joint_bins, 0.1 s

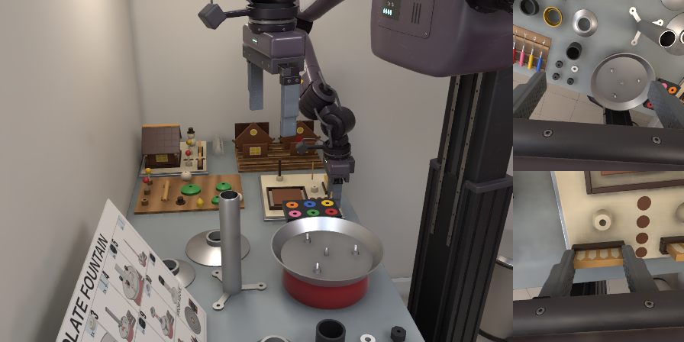R joints 24 58 -95 119 -36 -54 141, 148 -179 42, -1 1 -100, -31 -95 0, 49. L joints 130 34 -123 106 -73 29 156, 474 170 427, 0 0 -100, 0 -100 0, 110. Torso joints 866. Base. Camera 741 804 665, -32 -84 -43, -93 36 0

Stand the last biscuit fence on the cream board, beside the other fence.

128 128 128 128 129 127 127 150 128 128 128 128 128 128 128 255 128 128 128 128
